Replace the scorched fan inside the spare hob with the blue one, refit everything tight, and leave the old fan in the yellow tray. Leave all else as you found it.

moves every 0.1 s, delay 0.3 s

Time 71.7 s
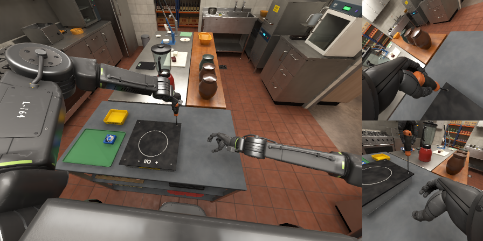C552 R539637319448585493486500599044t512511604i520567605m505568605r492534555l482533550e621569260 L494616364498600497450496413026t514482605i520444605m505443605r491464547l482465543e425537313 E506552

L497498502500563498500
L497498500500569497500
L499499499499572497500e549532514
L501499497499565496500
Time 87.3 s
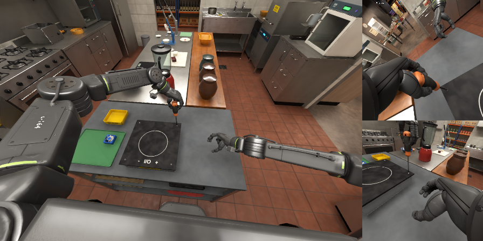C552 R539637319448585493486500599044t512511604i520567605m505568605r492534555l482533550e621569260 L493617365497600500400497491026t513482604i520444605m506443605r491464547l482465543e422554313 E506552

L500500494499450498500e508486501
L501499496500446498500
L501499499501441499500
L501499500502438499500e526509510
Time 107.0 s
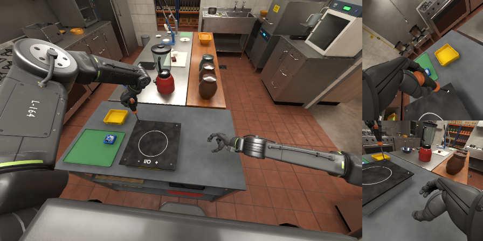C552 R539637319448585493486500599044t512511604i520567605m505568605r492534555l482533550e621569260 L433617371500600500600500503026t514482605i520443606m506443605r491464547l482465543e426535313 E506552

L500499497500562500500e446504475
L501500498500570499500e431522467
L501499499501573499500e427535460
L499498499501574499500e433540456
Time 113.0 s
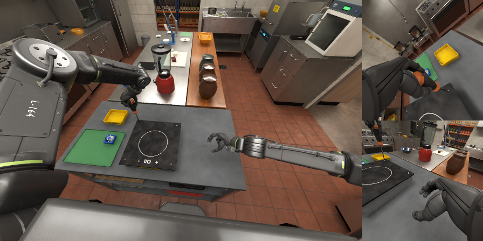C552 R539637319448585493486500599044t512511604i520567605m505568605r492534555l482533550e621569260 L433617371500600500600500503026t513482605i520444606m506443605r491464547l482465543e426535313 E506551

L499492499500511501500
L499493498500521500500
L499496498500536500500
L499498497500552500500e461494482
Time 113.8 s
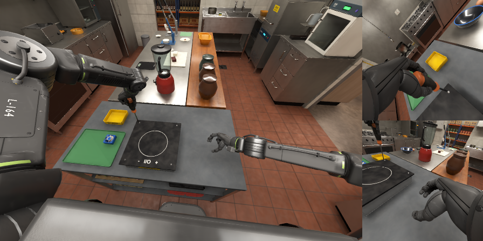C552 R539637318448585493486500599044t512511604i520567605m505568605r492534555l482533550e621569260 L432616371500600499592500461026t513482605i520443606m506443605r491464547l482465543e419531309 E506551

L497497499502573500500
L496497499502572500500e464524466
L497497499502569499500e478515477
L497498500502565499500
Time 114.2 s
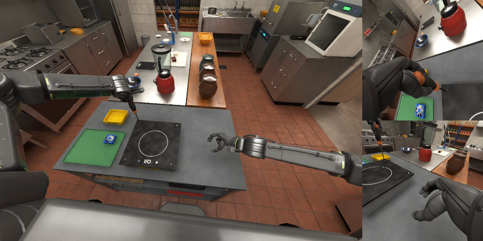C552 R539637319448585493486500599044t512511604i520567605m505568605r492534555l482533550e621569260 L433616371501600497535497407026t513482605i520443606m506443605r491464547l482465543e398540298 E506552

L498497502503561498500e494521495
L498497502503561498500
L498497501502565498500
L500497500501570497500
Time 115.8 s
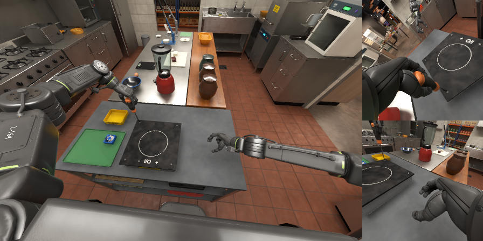C552 R539637319448585493486500599044t512511604i520567605m505568605r492534555l482533550e621569260 L432615371500600500401500515026t513482605i520443606m506443605r491464547l482465543e406557305 E506552

L499504498501499500500
L500505498500495500500
L500504498500490500500e493499495
L502503498500479500500e482496487
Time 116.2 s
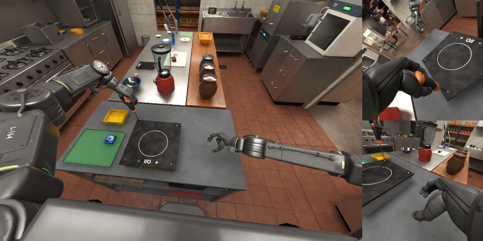C552 R539637319448585493486500599044t512511604i520567605m505568605r492534555l482533550e621569260 L432616371500600500401500515026t513482605i520443606m506443605r491464547l482465543e406557305 E506551

L502501498500468500500
L503501498500456500500
L503501498501447500500e466484470
L502501499501441500500
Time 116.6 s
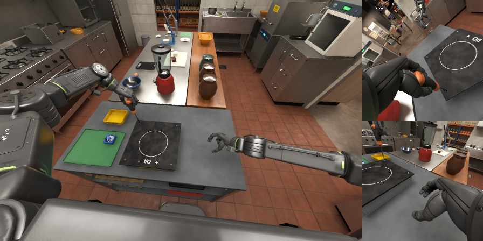C552 R539637319448585493486500599044t512511604i520567605m505568605r492534555l482533550e621569260 L432617371499600500400499500026t513482605i520443606m506443605r491464547l482465543e403557303 E506551

L502501499501439499500
L502501498501441498500
L502501498502445498500e494480492
L502501497502446498500e497491496
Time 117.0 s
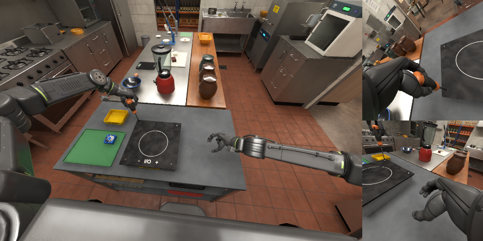C552 R539637319448585493486500599044t512511604i520567605m505568605r492534555l482533550e621569261 L432618371497600499416497446026t513482605i520443606m506443605r491464547l482465543e393553294 E506551

L502501498502444499500
L500500500502440500500
L499500502502438500500
L499500503503437501500e524501526
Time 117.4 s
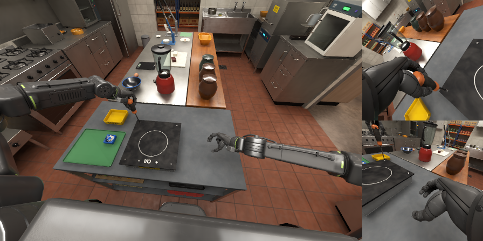C552 R539637319448585493486500599044t512511604i520567605m505568605r492534555l482533550e621569261 L433617371499600498464498407026t513482605i520443606m506443605r491464547l482465543e389546290 E506552

L500501502502437501500
L500500500502437501500e537497534
L500501499501437501500t501479494i499510497m499509498e545490536
L499501499500437502500e554482537
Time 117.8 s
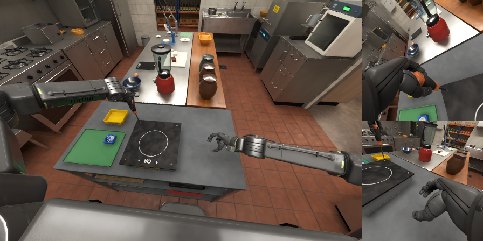C552 R539637319448585493486500599044t512511604i520567605m505568605r492534555l482533550e621569261 L433617371500600498529498404026t513482605i520444606m506443605r491464547l482465543e392546294 E506552

L499501499499437502500e564476537
L499501499499440502500e566476532
L499501499500446502500e565479526
L499500500501459502500e551487518
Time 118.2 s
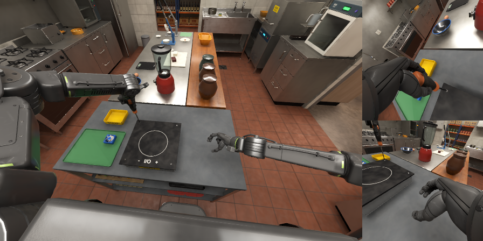C552 R539637319448585493486500599044t512511604i520567605m505568605r492534555l482533550e621569261 L433617371501600499583498445026t513482605i520444605m505443605r491464547l482465543e404543304 E506552

hold
hold
L498501499500496500500
L498501499
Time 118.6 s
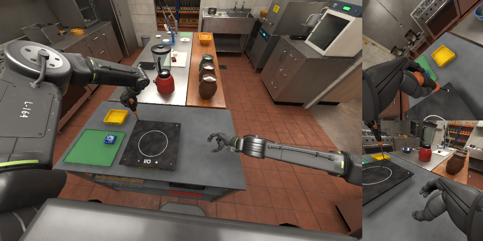C552 R539637319448585493486500599044t512511604i520567605m505568605r492534555l482533550e620569260 L433617371500600499600500497026t512482605i520444605m505443606r491464547l482465543e422536312 E506552

hold
hold
L500498499
L500494499500503500500
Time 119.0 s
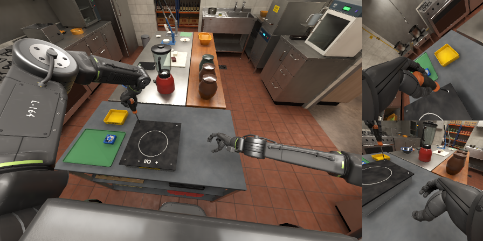C552 R539637319448585493486500599044t512511604i520567605m505568605r492534555l482533550e621569260 L433617371500600500600500503026t512482605i520444605m505443606r491464547l482465543e426535313 E506551

L499493499500510500500
L499493499500521500500
L498496498500536500500
L499498497500553500500e462493482
L499499497500564500500e443508474
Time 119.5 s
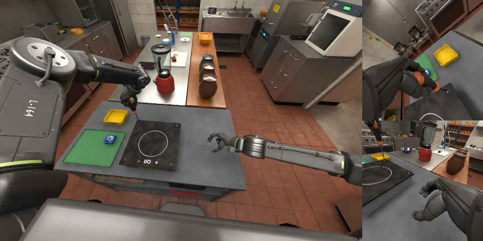C552 R539637319448585493486500599044t512511604i520567605m505568605r492534555l482533550e621569260 L433616371500600500600500500026t512482605i520444605m505443606r491464547l482465543e425534312 E506552

L501499498500571500500e430525465
L500498499501573499500e428538459
L498498499501574499500e436539456
L496497499502573500500e449533458
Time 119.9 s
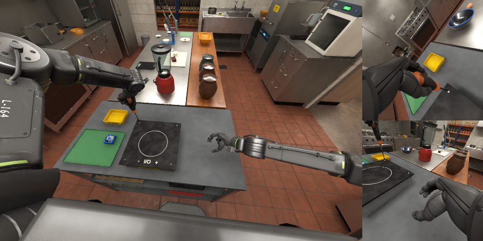C552 R539637318448585493486500599044t512511604i520567605m505568605r492534555l482533550e621569260 L432616371500600499588499452026t512482605i520444605m505443606r491464547l482465543e414532307 E506552

L496497498502572500500t503479494m500510496e465522467
L497497499502569499500
L498497500503565499500
L498497502503561498500e494521495
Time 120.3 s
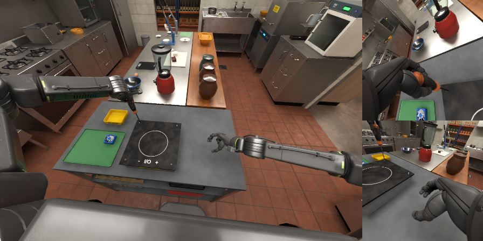C552 R539637319448585493486500599044t512511604i520567605m505568605r492534555l482533550e622569260 L433616370500600497526497403026t512482605i520444605m505443606r491464547l482465543e394543295 E506551

L498497502503561498500
L498497501502565498500
L499497500501569497500
L501498499501572497500
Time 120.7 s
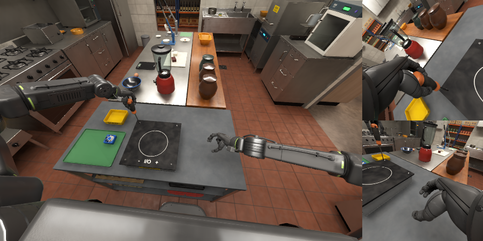C552 R539637319448585493486500599044t512511604i520567605m505568605r492534555l482533550e621569260 L432616370498600498454497411026t514482605i520444605m505443606r491464547l482465543e388547289 E506551

L503498499501565497500
L503498498501554497500e545508538
L502498497500536498500
L501497497500520499500
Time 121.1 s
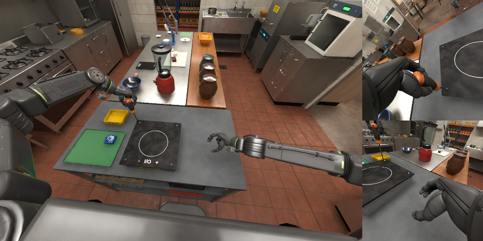C552 R539637319448585493486500599044t512511604i520567605m505568605r492534555l482533550e622569260 L431616371497600499407497464026t514482605i520443605m505443606r491464547l482465543e394556295 E506552

hold
hold
L499499498500501501500
L500500499
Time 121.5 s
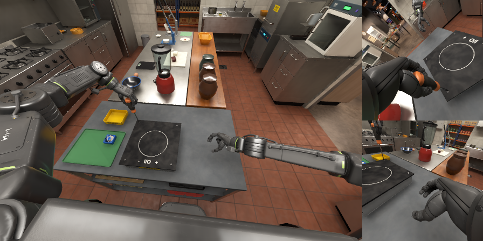C552 R539637318448585493486500599044t512511604i520567605m505568605r492534555l482533550e621569260 L432615370501600500401501512026t514482605i520443605m505443606r491464547l482465543e404557303 E506552

hold
hold
L502499501e508497506
L502499503e512495509
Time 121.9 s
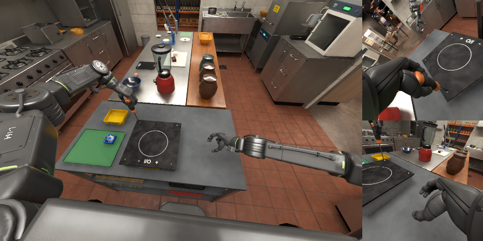C552 R539637319448585493486500599044t512511604i520567605m505568605r492534555l482533550e621569260 L432615371500600500401500514026t514482605i520443605m505443606r491464547l482465543e405557304 E506552

L502500504t500479494e513496508
hold
L501502500
L500503499
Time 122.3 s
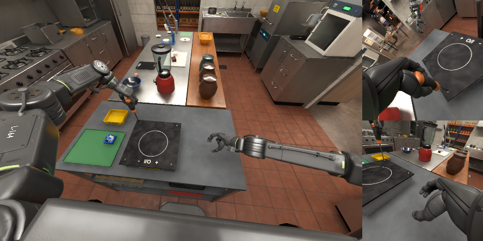C552 R539637319448585493486500599044t512511604i520567605m505568605r492534555l482533550e621569260 L432616371500600500401500515026t514482605i520443605m505443606r491464547l482465543e407557305 E506551

L500504498500496500500
L500503498500491500500
L501502497500481500500
L501501496501471500500
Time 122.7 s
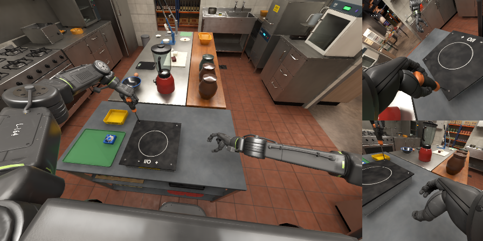C552 R539637319448585493486500599044t512511604i520567605m505568605r492534555l482533550e621569260 L432616372500600500401500514026t513481605i520444605m505443606r491464547l482465543e408556306 E506551

L501501495500458500500e462488471
L501500495500448500500e461482468
L501501495500442500500e468477469
Re499502500 L502501495501439500500t503480494m499511496e477474475
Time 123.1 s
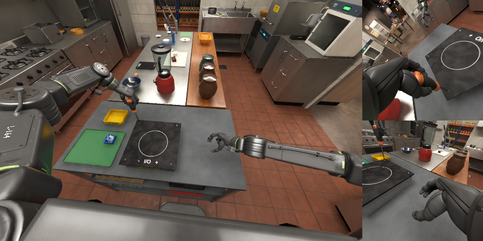C552 R539637319448585493486500599044t512511604i520567605m505568605r492534555l482533550e621569260 L432617372499600500400499498026t512481605i520444605m505443606r491464547l482465543e403556303 E506552

L502501496501441499500e485475482
L503501497502444498500e492480489
L503501497502446498500e496489494
L502501499502444498500e499501499
